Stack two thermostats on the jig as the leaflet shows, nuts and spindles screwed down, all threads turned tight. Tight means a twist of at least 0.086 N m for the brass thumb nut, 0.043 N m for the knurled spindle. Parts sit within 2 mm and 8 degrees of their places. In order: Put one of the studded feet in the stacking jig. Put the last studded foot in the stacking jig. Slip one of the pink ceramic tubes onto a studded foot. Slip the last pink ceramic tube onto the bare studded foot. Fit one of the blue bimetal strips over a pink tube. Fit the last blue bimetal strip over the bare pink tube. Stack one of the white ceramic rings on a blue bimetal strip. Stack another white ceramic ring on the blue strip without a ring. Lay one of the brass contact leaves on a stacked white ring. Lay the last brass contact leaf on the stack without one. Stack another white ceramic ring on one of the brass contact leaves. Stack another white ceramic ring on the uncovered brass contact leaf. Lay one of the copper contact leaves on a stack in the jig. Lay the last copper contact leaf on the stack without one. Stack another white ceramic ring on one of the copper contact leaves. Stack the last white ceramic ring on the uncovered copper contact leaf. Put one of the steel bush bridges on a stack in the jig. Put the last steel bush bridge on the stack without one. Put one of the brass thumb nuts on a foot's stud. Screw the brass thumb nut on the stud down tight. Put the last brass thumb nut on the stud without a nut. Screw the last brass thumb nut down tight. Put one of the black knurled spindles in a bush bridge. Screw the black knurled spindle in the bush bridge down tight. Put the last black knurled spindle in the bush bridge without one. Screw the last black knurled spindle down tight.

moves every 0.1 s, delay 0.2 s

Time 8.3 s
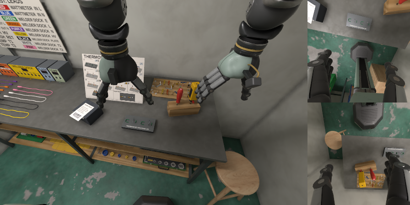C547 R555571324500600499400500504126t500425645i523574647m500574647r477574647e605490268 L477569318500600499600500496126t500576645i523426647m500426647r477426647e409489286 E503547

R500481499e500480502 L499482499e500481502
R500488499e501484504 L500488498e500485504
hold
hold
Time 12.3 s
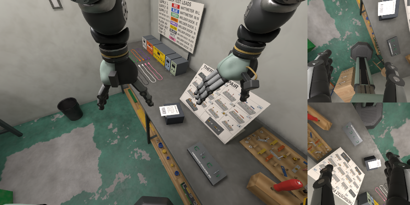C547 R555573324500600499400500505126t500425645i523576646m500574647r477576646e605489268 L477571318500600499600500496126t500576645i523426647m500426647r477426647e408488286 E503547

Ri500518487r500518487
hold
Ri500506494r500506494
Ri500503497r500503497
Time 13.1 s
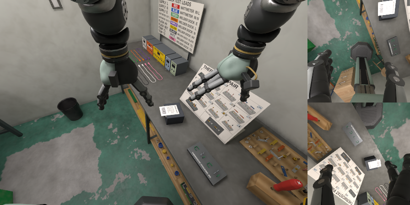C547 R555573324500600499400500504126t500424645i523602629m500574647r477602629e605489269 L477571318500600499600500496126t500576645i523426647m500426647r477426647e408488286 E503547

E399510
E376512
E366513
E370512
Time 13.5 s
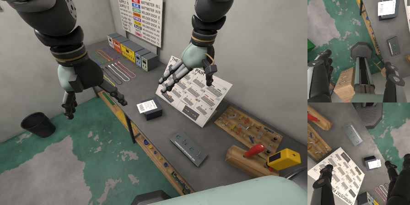C548 R524572337500600499403500474126t500424645i523603629m500574647r477603629e589489299 L451571308500600499597500526126t500576645i523426647m500426647r477426647e396487257 E485548

E388511
E419508
hold
hold
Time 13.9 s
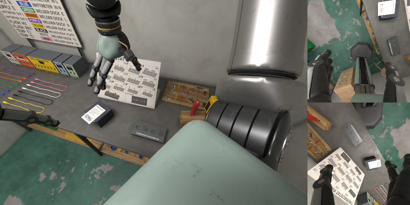C551 R466571336501600499431500428126t500424645i523603629m500574647r477603629e541488336 L419570273501600499569500572126t500576645i523426647m500426647r477426647e397487201 E454551

hold
hold
hold
hold
hold
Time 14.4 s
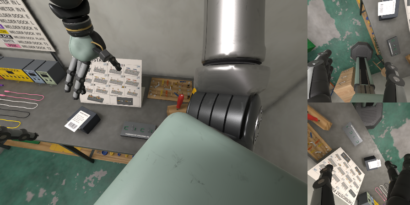C552 R455571332501600499439500421126t500424645i523603629m500574647r477603629e529488341 L415570264501600499561500579126t500576645i523426647m500426647r477426647e401486190 E448552

R501499501500501500500t500503500m500498500
R502499504500503500500t500506500m500494500
R504500510500505500500t500509500m500491500
R505500515500508500500t500510500m500490500
R506500521500511500500t500510500m500490500
R507500526500513501500t500508499m500490499
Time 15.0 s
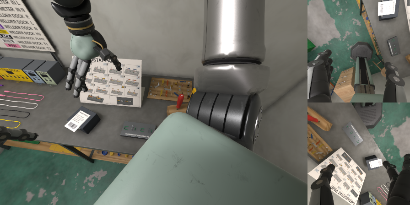C552 R456571334501600499436500424119t500431645i523603629m500567647r477603629e530488341 L415570264501600499561500579126t500576645i523426647m500426647r477426647e401486190 E448552

R510501531500516501500t500506499m500489499
R512502536500519500500t500506500m500489500e508507506
R515504542500522500500t500507500m500489499e509507506
R517505544501523501500t500508500m500489495
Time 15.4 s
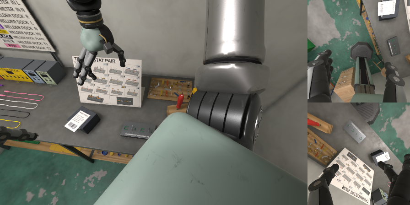C552 R458571345500600498422499437095t500441645i523603629m500554646r477603629e534491344 L415570264501600499561500579126t500576645i523426647m500426647r477426647e401486190 E448552

R519507544501523501500t500508500m500489490
R521509543501524500500t500509499m500490487
R523511543501524500500t500509496m500490489
R524513542501524500500t500509493m500491494e508512508
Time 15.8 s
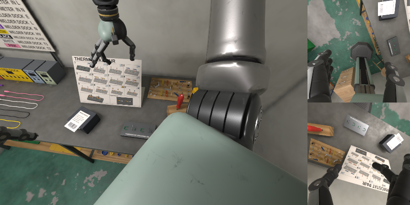C552 R465574365499600498405498467073t500448645i523603629m500539641r477603629e539496348 L415569264501600499561500579126t500576645i523426647m500426647r477426647e401486190 E448552

R524515540501523500500t500509490m500490498
R525517538501523501500t500509487m500490499
R525521535501522501500t500509490m500489500
R525523533501520500500t500509494m500495500
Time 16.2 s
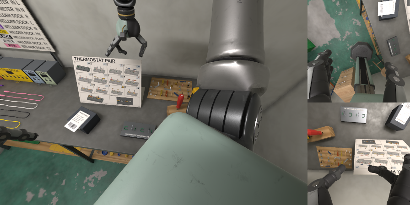C552 R475580383498600499400498503049t500460639i523603629m500527631r477603629e543502352 L415569264501600499561500579126t500576645i523426647m500426647r477426647e401486190 E448552

R526527531501519500500t500507498m500496500
R525530529501519500500t500506500
R523532526501518500500t500506501
R524535524501517500500t500506501
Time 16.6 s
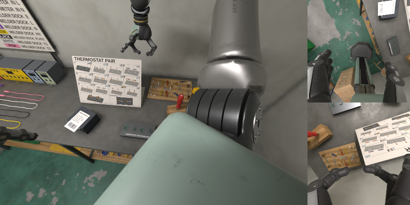C552 R486591399498600500406498534029t500471628i523603629m500518631r477603629e548512357 L415569264501600499561500579126t500576645i523426647m500426647r477426647e401486190 E448552

R522538521501515501500t500505500
R519541518501513501500t500505500e506529509
R517544515501511500500t500505500e505534509
R514544512501509500500t500502498i500499501m500496498r500499501e503534508
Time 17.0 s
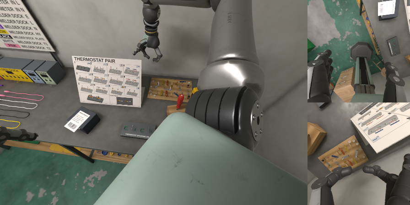C552 R496607410497600501418497557022t500477629i523603629m500516631r477603629e552522360 L415569264501600499561500579126t500576645i523426647m500426647r477426647e401486190 E448552

R512545510501508500500t500501499i500500501m500499500r500500501e501530506
R510544508501507500500m500499499e499527505
R508544505501506501500t500501501m500502501e498525504
R507543503500504501500e494523504
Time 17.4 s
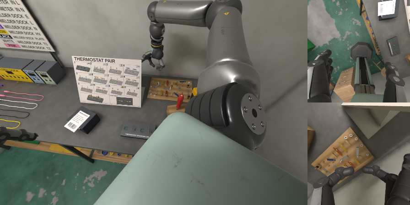C552 R502627416498600502427497569016t500481628i523603629m500514630r477603629e553536363 L415569264501600499561500579126t500576645i523426647m500426647r477426647e401486189 E448552

R504537502500502500500i500501499m500501501r500501499e493520504
R502532501501501500500t500501500e493517503
R501526500
R501520499
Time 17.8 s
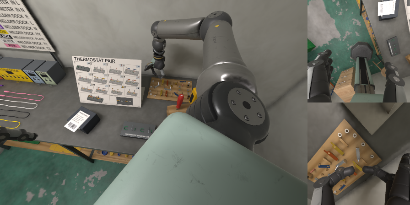C552 R505646419498600502432497573017t500481629i523601630m500516631r477601630e552546365 L415569264501600499561500579126t500576645i523426647m500426647r477426647e401486189 E448552

R501514498
R500511498i500502498
R500506499
R500502499500501500500
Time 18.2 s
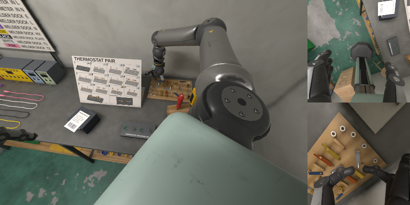C552 R506655419498600502432497573016t500482629i523601630m500516631r477601630e550550366 L415569264501600499561500579126t500576645i523426647m500426647r477426647e401486189 E448552

hold
hold
hold
hold
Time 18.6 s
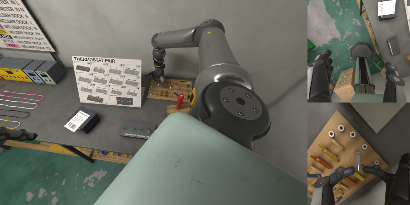C552 R506658419498600502433497574016t500482629i523601631m500516631r477601630e549551366 L415569264501600499561500579126t500576645i523426647m500426647r477426647e401486189 E448552

hold
R500497497
hold
hold
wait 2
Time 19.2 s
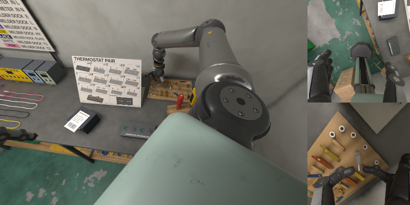C552 R506657419498600502433497574016t500482629i523601631m500516631r477601630e550551366 L415569264501600499561500579126t500576645i523426647m500426647r477426647e401486189 E448552

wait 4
R500497498
R499497498
R498504498501500501500
R498512498
R500514498
R500512499r500502498
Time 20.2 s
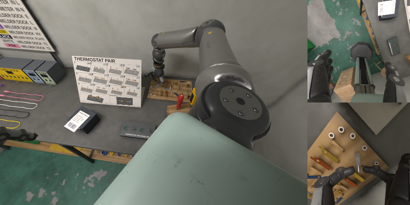C552 R505659419497600503433496574016t500482629i523601631m500516631r477601630e550551366 L415569264501600499561500579126t500576645i523426647m500426647r477426647e401486190 E448552

R500507499
R500502498
hold
hold
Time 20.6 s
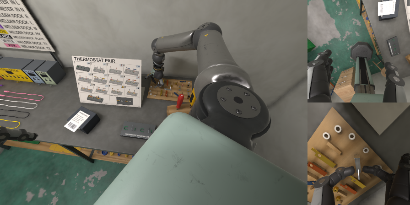C552 R505663419497600503433496574016t500482629i523601631m500516631r477601631e548553366 L415569264501600499561500579126t500576645i523426647m500426647r477426647e401486189 E448552

hold
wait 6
R501500499
R501502499499499500500
R501502498
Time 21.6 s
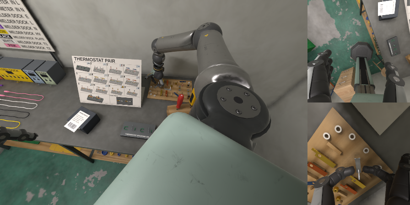C552 R505663419497600503433496574016t500482629i523601631m500516631r477601631e548553366 L415569264501600499561500579126t500576645i523426647m500426647r477426647e401486189 E448552

R500501498500500499500
R500502499
R500504499
R501504498
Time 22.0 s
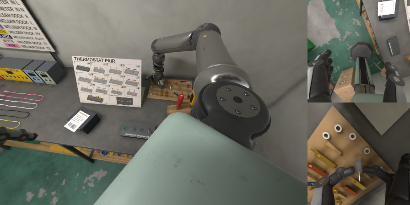C552 R505665418498600502432497574016t500482629i523601631m500516631r477601631e547554366 L415569264501600499561500579126t500576645i523426647m500426647r477426647e401486189 E448552

R500504499
R500503499
R500501498
R501500498
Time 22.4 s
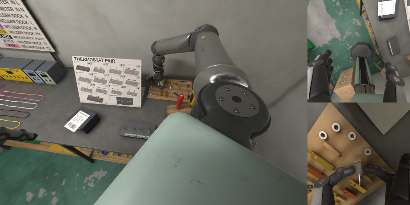C552 R505667419498600502432497574016t500482629i523601631m500516631r477601631e546555366 L415569264501600499561500579126t500576645i523426647m500426647r477426647e401486189 E448552

R501501499
R500501499
R500498499
R500498499
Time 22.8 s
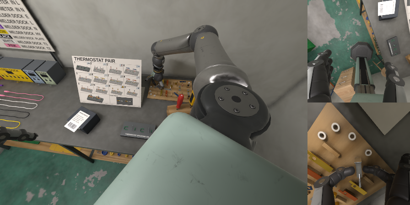C552 R505668419498600502432497574016t500482629i523601631m500516631r477601631e546556367 L415569264501600499561500579126t500576645i523426647m500426647r477426647e401486190 E448552

hold
hold
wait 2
Rt500502500i500502498m500497500r500502498
Rt500505500m500495500
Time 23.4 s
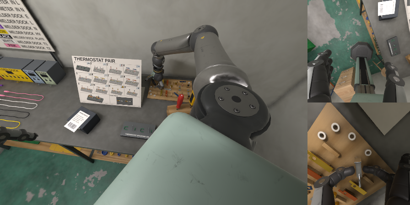C552 R505668418498600502432497574016t500482629i523601631m500516631r477601631e546556366 L415569264501600499561500579126t500576645i523426647m500426647r477426647e401486189 E448552

R500499499m500495500
Rt500504500i500502498m500495500r500502498
Rt500503500m500495500
Rt500499500m500498499
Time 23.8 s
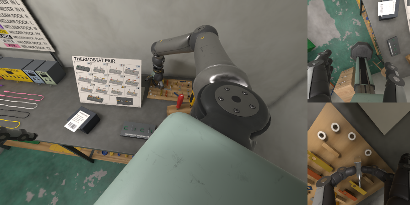C552 R505668419498600502432497574008t500486629i523600631m500511631r477600631e546556366 L415569264501600499561500579126t500576645i523426647m500426647r477426647e401486189 E448552

Rt500501498i500501499m500495496r500501499
Rt500504497i500498502m500492494r500498502
Rt500505497i500495504m500491495r500495504
Rt500506497i500493505r500493505
Ri500493505r500493505
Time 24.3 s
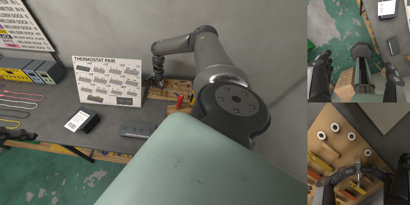C552 R505668419498600502432497574007t500486629i523599633m500510631r477599633e546556366 L415569264501600499561500579126t500576645i523426647m500426647r477426647e401486189 E448552

Ri500493505r500493505
Ri500493504r500493504
hold
R501500498
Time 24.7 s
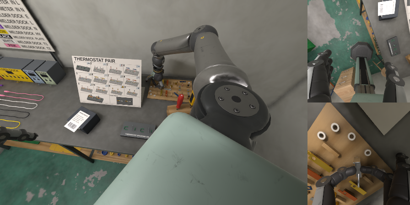C552 R505668419498600502432497574007t500486629i523591639m500510631r477593637e546556366 L415569264501600499561500579126t500576645i523426647m500426647r477426647e401486190 E448552

R501499498i500495503r500493504
R501496498i500494503
R501490498
R501480498r500493504
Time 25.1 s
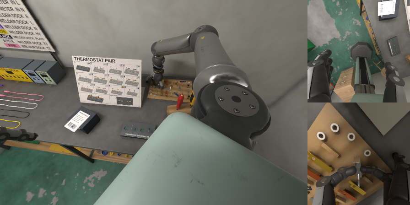C552 R505668419498600503432497573007t500486629i523585642m500510631r477591638e546556366 L415569264501600499561500579126t500576645i523426647m500426647r477426647e401486190 E448552

R502470494500497500500i500497501r500493504
R506464483500491500500r500493503
R512465470500483500500
R517475454499473499500
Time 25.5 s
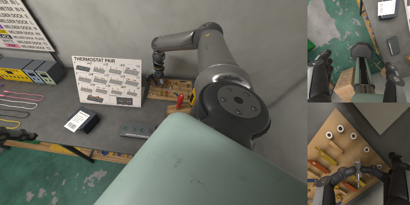C552 R506660417498600502431497572007t500486629i523579645m500510631r477583643e550552365 L415569264501600499561500579126t500576645i523426647m500426647r477426647e401486189 E448552

R518487442499466499500
R514495437500464499500
R509499435500464499500
R501500435499464499500
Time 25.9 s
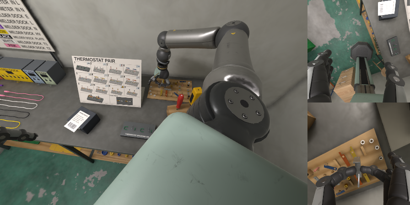C552 R512650400497600501409497542007t500486629i523577645m500510631r477578645e569551359 L415569264501600499561500579126t500576645i523426647m500426647r477426647e401486190 E448552

R494500435499464498500
R485499437500463498500
R476499440500464499500
R466499444499464500500e465490520 Le500500501
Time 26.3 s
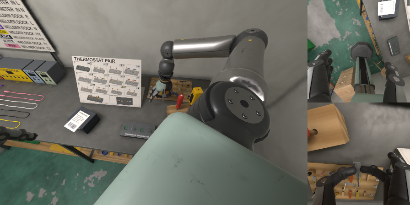C552 R513649372498600501401498489007t500486629i523577645m500510631r477578645e580553353 L415569264501600499561500579126t500576645i523426647m500426647r477426647e401486190 E448552

R459500447500463499500
R453499455500464499500
R449500458500464499500
R446498465500465500500
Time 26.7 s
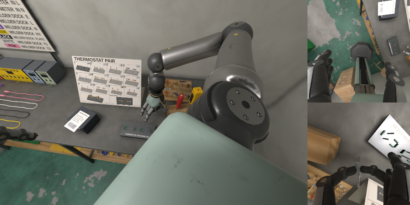C552 R499649348499600501421500438007t500486629i523577645m500510631r477578645e565550361 L415569264501600499561500579126t500576645i523426647m500426647r477426647e401486190 E448552

R449498471500468500500e427490506
R454499477500472501500e439493500
R463501482500477501500e453497497
R476507489500485501500e470502497
